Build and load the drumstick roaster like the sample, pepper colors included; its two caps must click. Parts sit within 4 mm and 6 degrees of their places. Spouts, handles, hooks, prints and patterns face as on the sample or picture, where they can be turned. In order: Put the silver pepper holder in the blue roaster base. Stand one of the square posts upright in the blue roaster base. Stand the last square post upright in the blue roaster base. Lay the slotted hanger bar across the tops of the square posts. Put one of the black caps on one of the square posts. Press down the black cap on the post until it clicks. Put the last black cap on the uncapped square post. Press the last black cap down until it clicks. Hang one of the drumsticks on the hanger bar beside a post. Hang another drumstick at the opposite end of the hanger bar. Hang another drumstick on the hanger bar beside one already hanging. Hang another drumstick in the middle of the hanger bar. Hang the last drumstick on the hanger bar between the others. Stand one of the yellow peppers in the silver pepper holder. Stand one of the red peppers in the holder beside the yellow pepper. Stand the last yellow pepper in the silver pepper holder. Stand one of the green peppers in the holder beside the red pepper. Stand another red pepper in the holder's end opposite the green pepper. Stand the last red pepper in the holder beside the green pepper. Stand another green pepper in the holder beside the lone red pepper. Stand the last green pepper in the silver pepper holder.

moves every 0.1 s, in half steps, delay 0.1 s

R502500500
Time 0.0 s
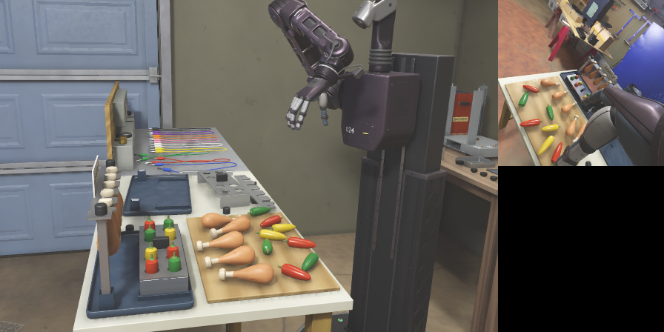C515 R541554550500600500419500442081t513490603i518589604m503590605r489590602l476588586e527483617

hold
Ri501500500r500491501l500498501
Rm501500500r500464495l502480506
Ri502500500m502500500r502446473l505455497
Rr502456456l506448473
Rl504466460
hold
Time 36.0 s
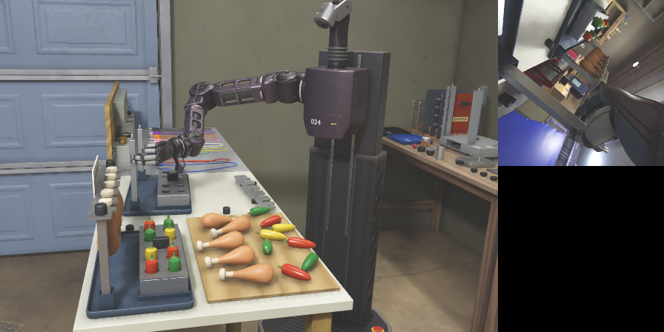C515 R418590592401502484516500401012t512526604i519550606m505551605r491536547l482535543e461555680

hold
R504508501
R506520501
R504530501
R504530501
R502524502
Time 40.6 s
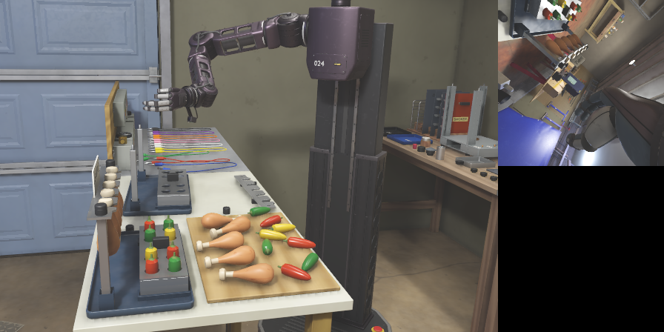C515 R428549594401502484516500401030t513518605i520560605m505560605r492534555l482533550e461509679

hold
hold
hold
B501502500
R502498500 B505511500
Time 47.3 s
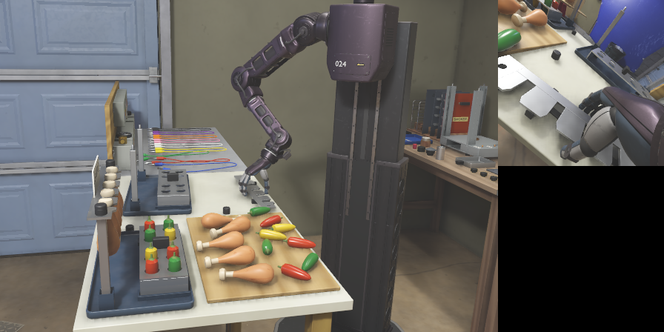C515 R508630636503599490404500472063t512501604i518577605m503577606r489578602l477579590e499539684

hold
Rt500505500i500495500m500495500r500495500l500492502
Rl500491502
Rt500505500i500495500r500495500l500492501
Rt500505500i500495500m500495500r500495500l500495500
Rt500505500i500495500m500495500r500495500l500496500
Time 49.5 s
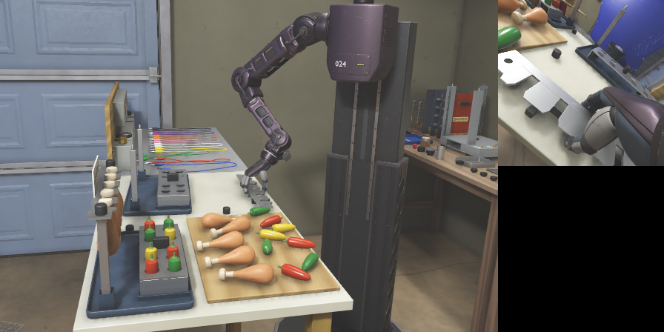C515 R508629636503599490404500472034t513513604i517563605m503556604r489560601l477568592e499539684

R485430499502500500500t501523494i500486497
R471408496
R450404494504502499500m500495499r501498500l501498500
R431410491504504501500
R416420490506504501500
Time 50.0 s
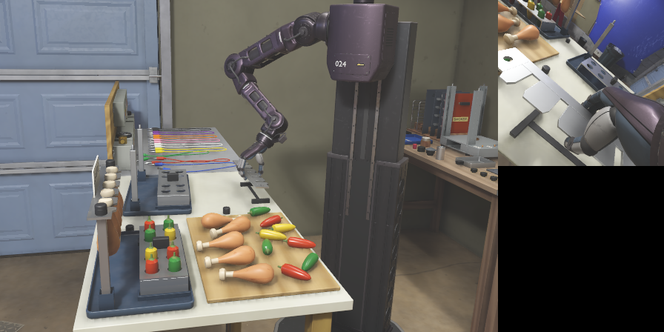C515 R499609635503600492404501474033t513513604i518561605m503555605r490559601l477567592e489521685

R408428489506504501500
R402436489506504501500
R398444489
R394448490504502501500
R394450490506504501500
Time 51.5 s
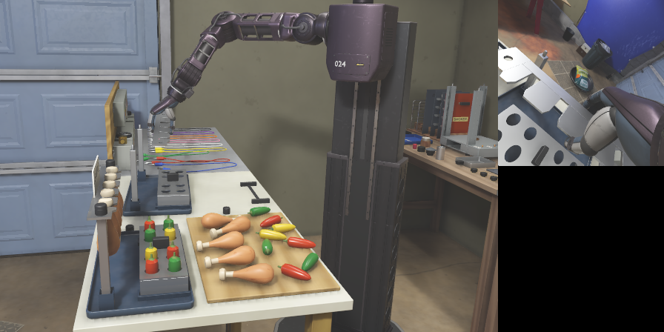C515 R429577630503600503402504481033t513513604i518561605m503555605r490559601l477567592e481495682

R502496500t500524495i500488498r500498500l499498500
hold
hold
R487498496496500499500
R471498496493500495500
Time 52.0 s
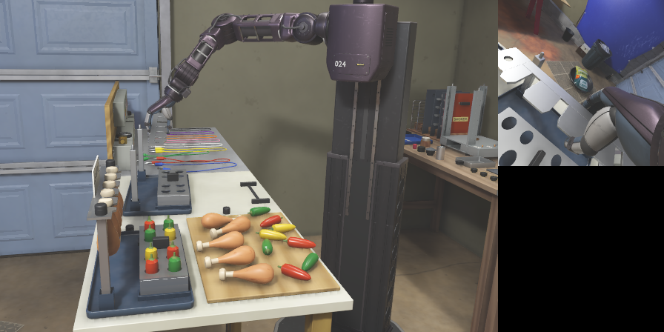C515 R428577629503600502402503481034t513512604i518562605m503555605r490559602l476566592e481496682

R452500493488500492500
R444500493488498492500
R442498493491498496500
R449498492
R462500493t500524495l501497500
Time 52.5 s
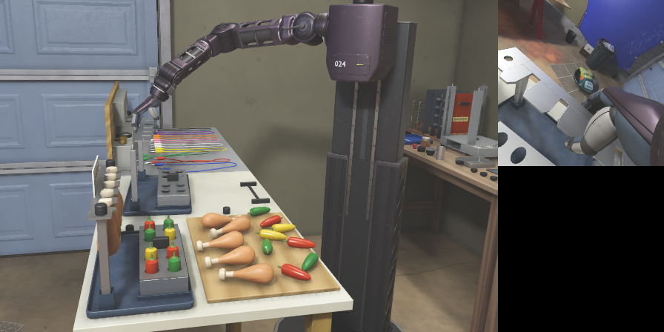C515 R416577628508599495402507479034t513512604i518562605m503555605r490559602l476566592e480507678

R475498495
R487498498
hold
hold
hold
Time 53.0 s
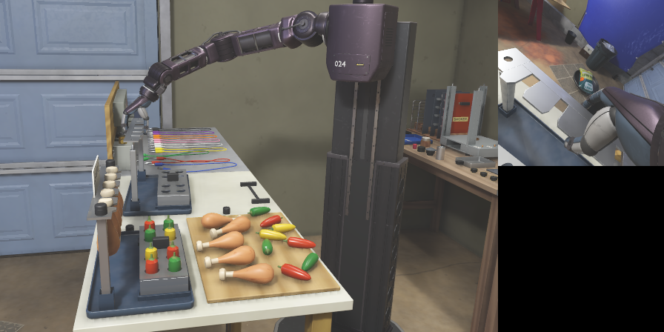C515 R411578627508600495402507479034t513512604i518562605m503555605r490559602l477566591e480511676

hold
R504502499500500498500
R504508499499500496500
R504512499
R504512499
R504514499e498508492
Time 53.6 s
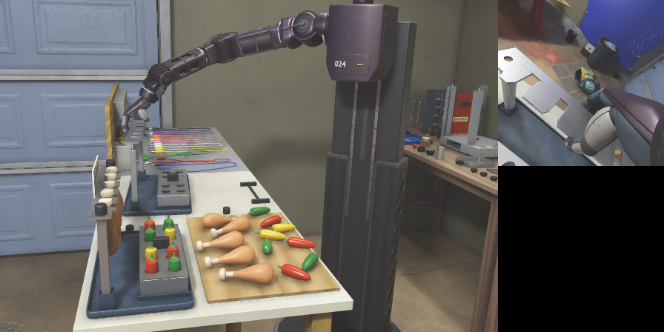C515 R411580627510599494403509479034t513512604i518562605m503555605r490559602l477566591e480513675

R504518499e498508492
R502518500
R504516499
R502508500
hold
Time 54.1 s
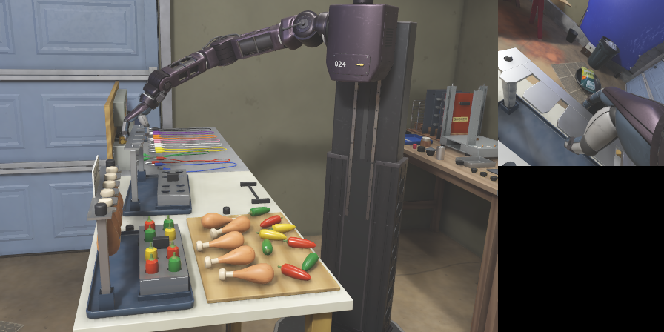C515 R411584627510599494403509479034t513512604i518562605m503555605r490559602l477566591e480515674

R504498499
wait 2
R502498500t499513498i500494499m500497499r500499500l500499500
Rt500499500i500499500m500499500r500499500l501500500
Rt500498500i500502500m500502500r500502500l500502500
Rt500497500i500504500m500505500r500505500l500505500
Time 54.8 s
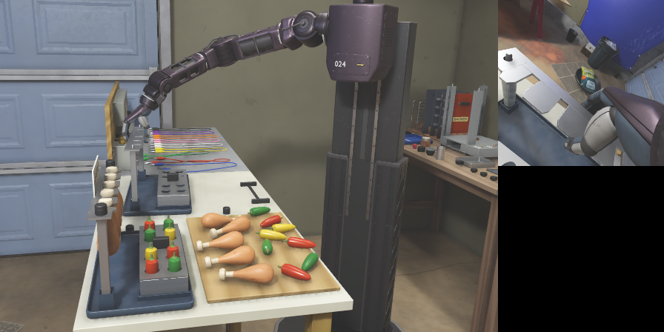C515 R411585627510599494403509479037t513509604i518562605m503556605r490559602l477567591e480515674

Rt500492500i500511500m500513500r500514500l500508500
Rt500485500i500519500m500518501r500516501l500512498
Rt500490500i500513500m500518500r500515500
Rt500497500i500506500m500512500l500504499
Rl500502500
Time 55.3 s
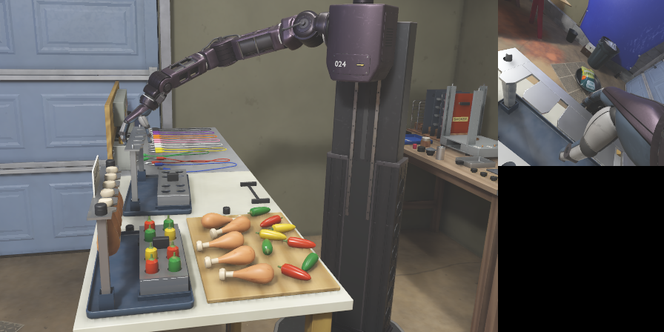C515 R411584627510599494403508479068t513497604i518580605m503577605r490578602l477580590e480515674

hold
R502490500
R500472502
R503448504t500512500i500487500m500488500r500488500l500488501
R507428507l500487501
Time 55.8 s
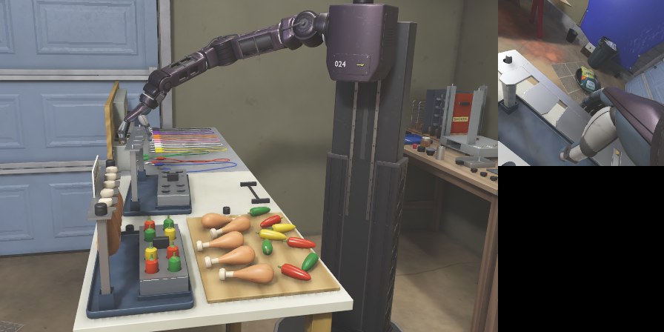C515 R411581628510599494403508479067t513499605i518579605m503579605r490579602l477578590e480512675

R528422507t500511500i500488500m500488500r500488500l500491501
R558426507t500508500m500495500r500495500l499496500
R574442504t500503500i500496500m500496500r500496500
R568462503t500503500
R545478501
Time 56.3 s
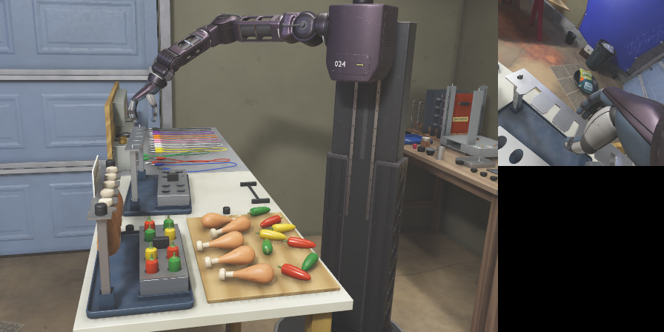C515 R422565629509599494402508479039t513513605i518564605m503564605r490565602l477565592e482489683

R522492500t500509498i500494499m500497499
R508498498500500498500t500503500i500498500m500499500
Rt499500500i500501500
hold
Rt500498500
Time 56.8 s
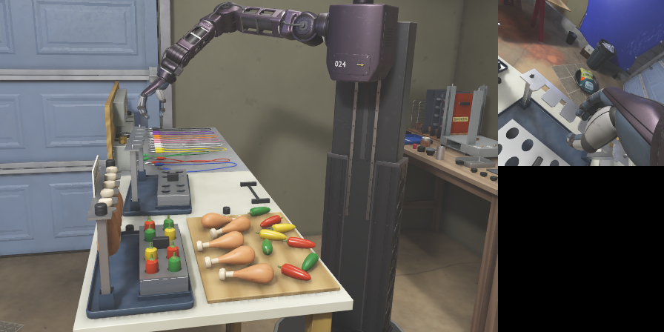C515 R425563629510599494403509479034t513517604i518562605m503563605r490564602l477565592e482486683

R509508494500496500500t500499500
R522532479504486497500
R547564460507472496500
R574592441509456496500
R600610427507444496500
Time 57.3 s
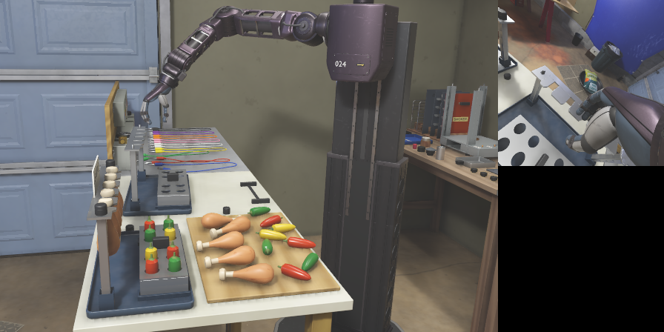C515 R434574623513599500408512463035t513516604i518563605m503563605r490564602l477565592e481495682

R619618420506438497500e505616485
R637618418500434500500e520632488
R644606423496436503500e537636493
R643588429491442506500e553630498
R632568437490452510500e563618500
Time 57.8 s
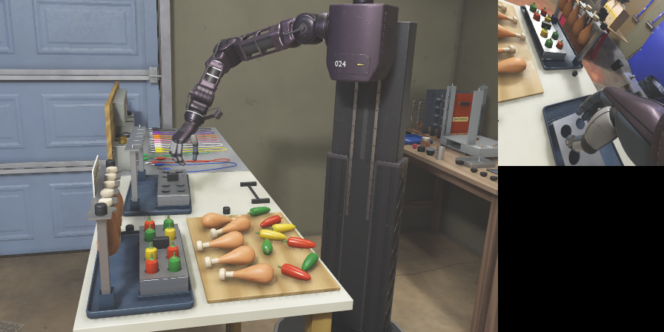C515 R462599605510599507436512424035t513516604i518563605m503563605r490564602l477565592e487526679

R611550452488464511500e566600503
R589534464490474510500e562578504
R562520476492482510500e550554504
R538510484495488507500e533532502
R517504493
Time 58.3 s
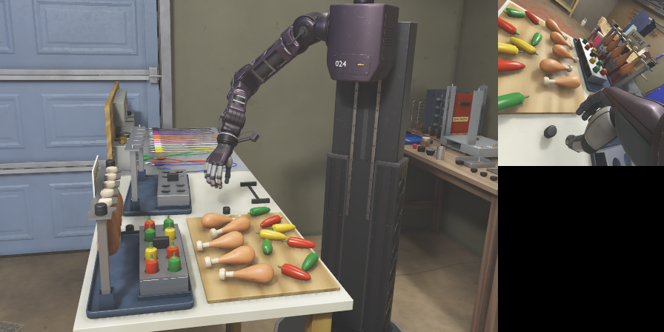C515 R484609595500600500457500410035t513516604i518563605m503563605r490564602l477565592e501544680

hold
R502500500
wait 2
Ri500501500
Rt500495501i500506501m500503500r500497499
Rt500486501i501514501m501511501r500483491l502490498
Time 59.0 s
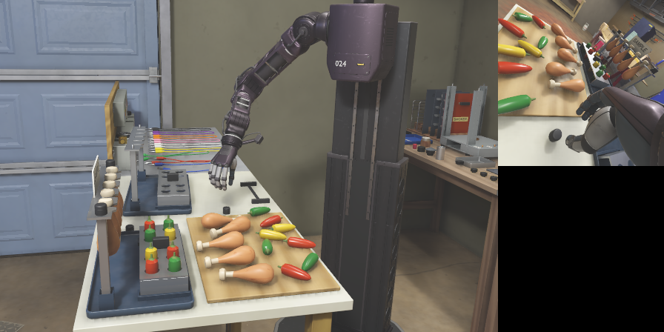C515 R486610595500600500458500409040t512513605i518567606m503564605r490562601l477565592e501545680

Rt500481501i502522500m501520501r501471474l504475488
Rt501481499i502520498m502523500r502474460l506468470
Rt500486498r502487466l504479464
Rt500492498r500498482l501492471
Rr500500495l500500486
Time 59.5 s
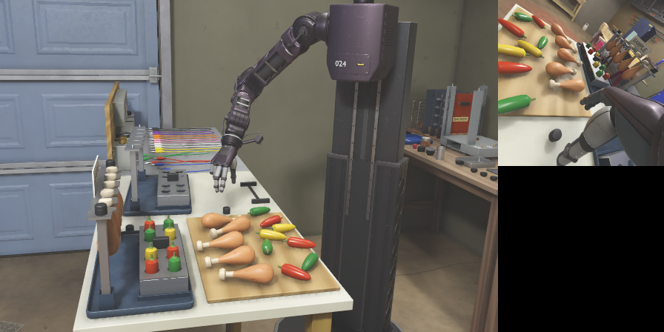C515 R486610595500600500458500409081t513491604i520588605m505588606r492533560l482532555e501545680

Rr500500498
Rt500509501i500490500m500491499r500501496l500501498
R502502498t500511501i500488500m500489499
R502504498t500514501i500489500m500489500
Rt500512500i500489500m500488500
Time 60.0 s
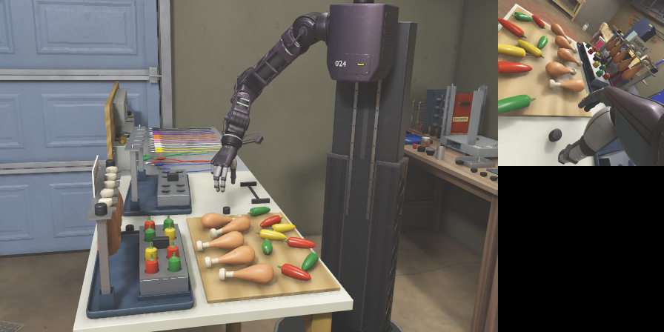C515 R486610595500600500458500409062t513502605i520575605m505578605r491534555l482533550e502545680

R502504500t500512500i500487500m500488500
Rt500512500m500488500
R502504500t500506500i500499500m500498500
R502504498t500501500i500498500m500498500
R502504498t500502500i500497500m500498500
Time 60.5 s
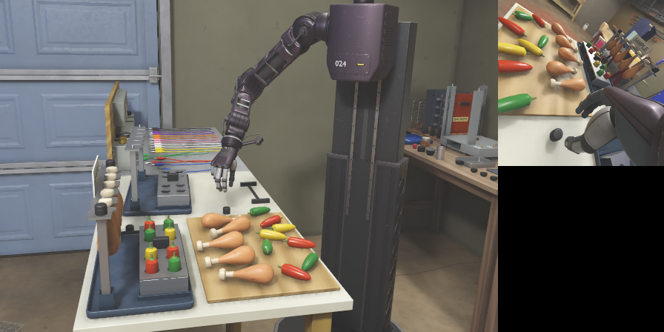C515 R486611595500600500458500409040t513513605i520565605m505567605r491534555l482533550e502545679

R502504498t501514497i499490498m500491498r500500498l501500499
Rt500502500i500499500m500499500r500499500l501500500
R502504500m500499500
R500508500m500502501r500500501
R502520500
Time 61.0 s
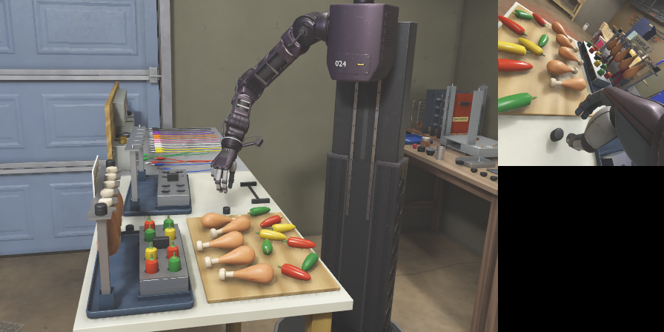C515 R486612595500600500458500409034t513516605i520562605m505563605r491533555l482533550e502546679

R502534498
R502548498
R500556498
R500556500
R500548500t500507500i500495500m500495500
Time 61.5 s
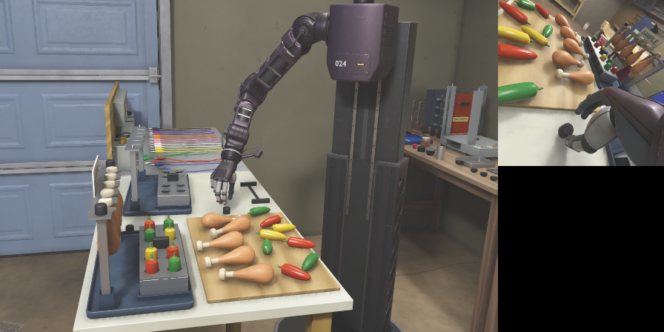C515 R485624595500600500458500409035t513515605i520563605m505563605r491534556l482533550e506551675

R502534500
R502520500i500495500m500495500
Rt500505500i500495500m500495500
Rt500505500i500495500m500495500
Ri500495500m500495500
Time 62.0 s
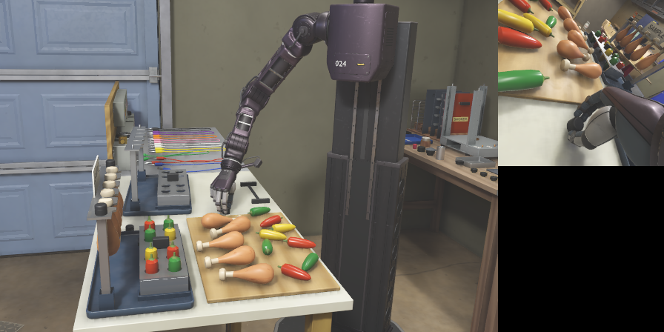C515 R485629595500600500458500409019t513524605i520555606m505555605r491534556l482533550e507553674

R502500498t500500499i500499500m500495500
Rt500505498i500497499m500499499
Rt502517494i499492497m500494497r500500498l500500499
Rt503524492i498489497m500492496l500500498
Rr500500497
